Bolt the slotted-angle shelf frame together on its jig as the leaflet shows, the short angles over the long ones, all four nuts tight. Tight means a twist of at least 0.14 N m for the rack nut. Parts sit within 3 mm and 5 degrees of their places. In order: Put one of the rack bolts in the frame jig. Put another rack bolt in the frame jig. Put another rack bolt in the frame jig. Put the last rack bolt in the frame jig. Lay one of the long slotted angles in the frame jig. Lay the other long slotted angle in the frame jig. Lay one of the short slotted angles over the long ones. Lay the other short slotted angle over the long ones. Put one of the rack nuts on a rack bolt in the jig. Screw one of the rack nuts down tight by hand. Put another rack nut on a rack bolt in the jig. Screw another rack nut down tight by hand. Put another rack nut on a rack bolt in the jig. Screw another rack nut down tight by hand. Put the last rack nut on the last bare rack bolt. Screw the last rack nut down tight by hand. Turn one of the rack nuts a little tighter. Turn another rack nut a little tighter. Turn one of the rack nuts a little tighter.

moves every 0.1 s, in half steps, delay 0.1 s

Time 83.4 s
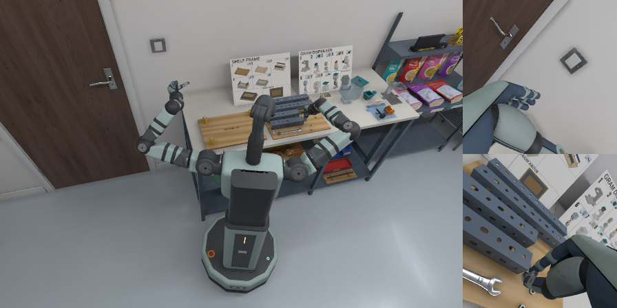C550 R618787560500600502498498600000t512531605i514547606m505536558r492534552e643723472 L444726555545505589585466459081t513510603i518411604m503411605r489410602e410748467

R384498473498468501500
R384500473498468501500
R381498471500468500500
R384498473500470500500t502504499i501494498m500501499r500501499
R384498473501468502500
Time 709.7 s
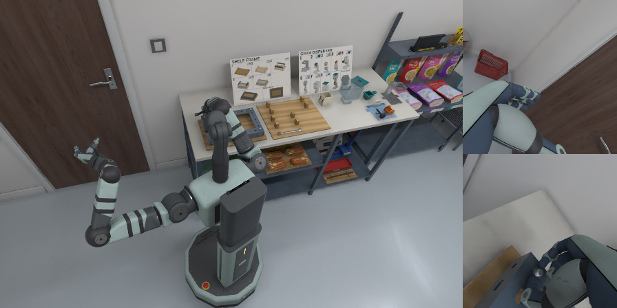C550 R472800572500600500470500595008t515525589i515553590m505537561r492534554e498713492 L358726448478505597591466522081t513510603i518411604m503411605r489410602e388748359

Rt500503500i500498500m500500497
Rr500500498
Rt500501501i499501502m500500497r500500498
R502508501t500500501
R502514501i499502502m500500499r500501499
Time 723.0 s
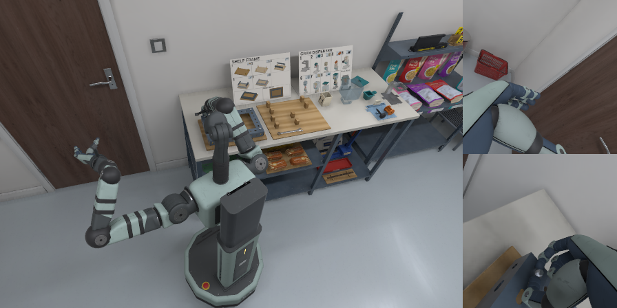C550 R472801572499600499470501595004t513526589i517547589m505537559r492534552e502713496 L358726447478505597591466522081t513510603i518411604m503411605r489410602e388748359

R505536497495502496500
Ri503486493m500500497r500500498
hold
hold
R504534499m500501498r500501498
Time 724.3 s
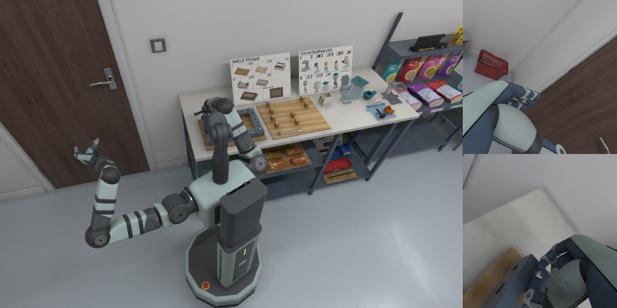C550 R472801572499600498478502597004t512526589i516548589m505538553r492536547e500713495 L358726447478505597591466522081t513510603i518411604m503411605r489410602e388748359

R508534496491530497500
R508536496491530497500
R508536494491526497500
hold
R508534494493506496500
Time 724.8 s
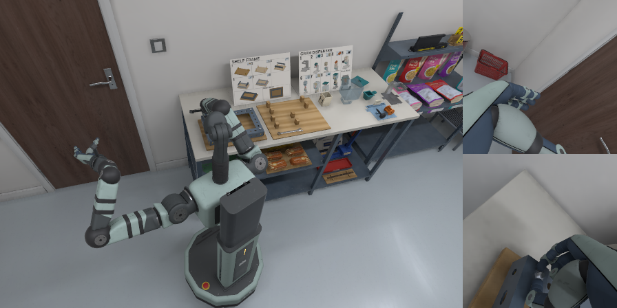C550 R472801572497600496500504600003t509527589i516547588m505538553r492536547e498715494 L358726447478505597591466522081t513510603i518411604m503411605r489410602e388748359

hold
hold
R508530494t503508497i501493497
R508524496t501500500i500499500
R508520496t500499500i500501500
R508516496
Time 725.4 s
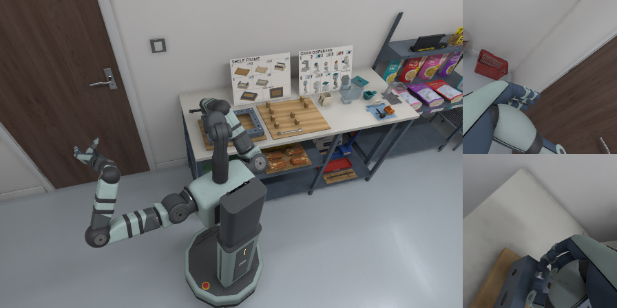C550 R472801572498600495500505600004t509527589i516548588m505538553r492536547e498714494 L358726448478505597591466522081t513510603i518411604m503411605r489410602e388748359

R508512496t500498500i500501501
R508510496t499498501i499502502
R508508496t499497501i499503502
R508506494t499496501i499504503
R508504496i499505503
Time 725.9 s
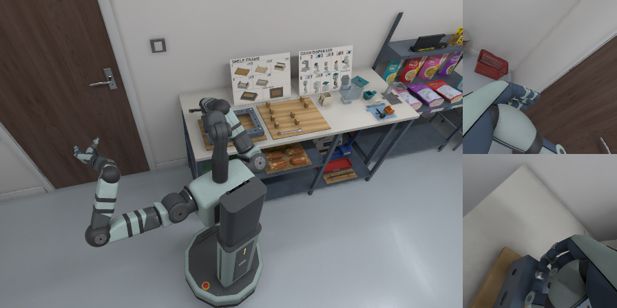C550 R472801572499600494501506600005t510526588i516548587m505538553r492536547e498714494 L358726448478505597591466522081t513510603i518411604m503411605r489410602e388748359

R506502496t498495501
Ri499505504
Rt497495501i498505504
Rt497494501
Ri498506504
Rt496492500i498507504
Rt496491500i499508504
R506502494t495491500i498508504
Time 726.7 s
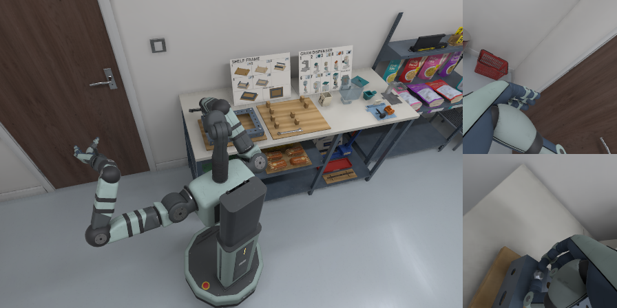C550 R472801572499600494501506600006t510525589i516550588m505538553r492536547e498714493 L358726448478505597591466522081t513510603i518411604m503411605r489410602e388748359

R506500494t495491499i498508504
R504498493t502489501i498508506m500499509r500498508
Rt503495500i499502503m500499508
Rt504500499i500498501m500500505r500499504
R505500491t504504498i501494499m500500498r500501498
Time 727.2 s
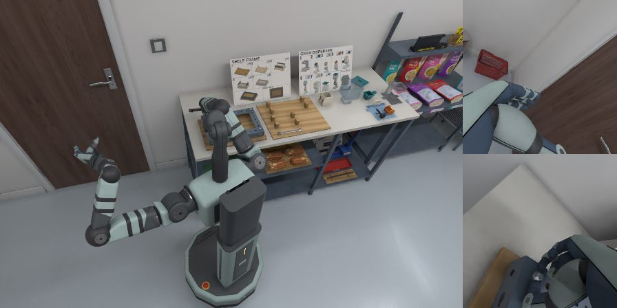C550 R472801573500600494502506600008t511524590i515551589m506536560r492534554e498714493 L358726449478505597591466522081t513510603i518411604m503411605r489410602e388748358

Rt503503498i501495500r500500498
Rt502500500i500498501m500500498r500500498
Rt501497501i499502502m500500501r500500501
R500498494t501495501i498508503m500500503r500500503
Rt501493502i498511504m500500504r500499504
R501498492t501491502i498512504m500500504
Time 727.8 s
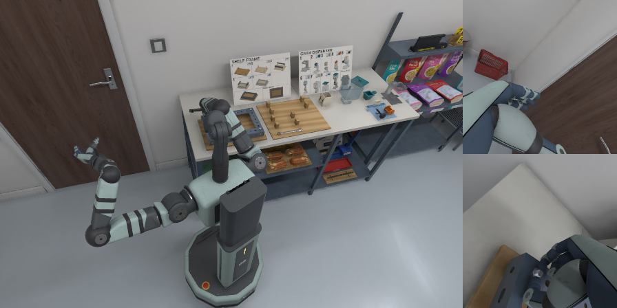C550 R473801572500600494502506600004t513527590i516550588m506536559r492534553e498714493 L358726448478505597591466522081t513510603i518411604m503411605r489410602e388748358

Rt502490502i498512504m500500502
Rt502488501i498512504
R499500489t502487500i498512504
R499500489t502486500i498511504
Rt503485499i498511504
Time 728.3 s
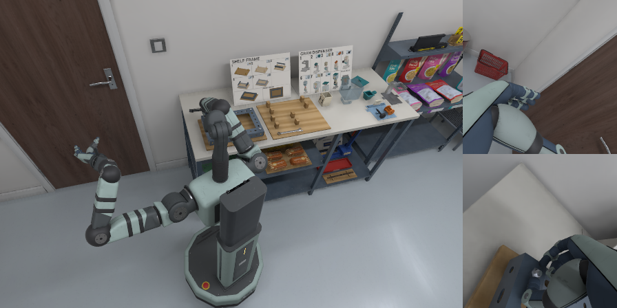C550 R473800572500600494502506600008t513526591i515557589m506536562r492533555e498714492 L358726449478505597591466522081t513510603i518411604m503411605r489410602e388748358

Rt503485499i498511504
Rt501492500i499502503
Rt502502499i502489497m500500498r500501498
Rt503509497i504481492m500500497r500500497
Rt503512495i503482491
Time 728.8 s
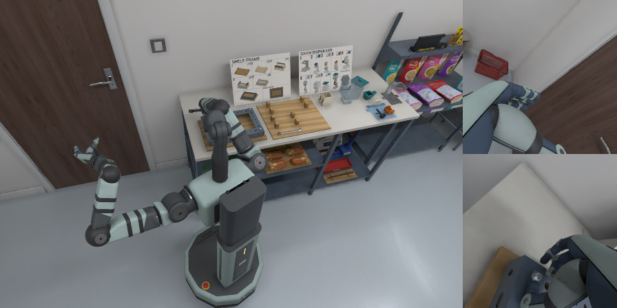C550 R472801571501600493502507600014t512522590i514561592m506536562r492534555e497714492 L358726448478505597591466522081t513510603i518411604m503411605r489410602e388748358

R501498496503500503500m500500497r500500498
R501498496510500501500t503513495i503482492m500500497r500500498
R503498497516500501500r500500498
R503498497519500500500m500500497r500500498
R501500496516500501500t503515494i502481490r500500498e490500491
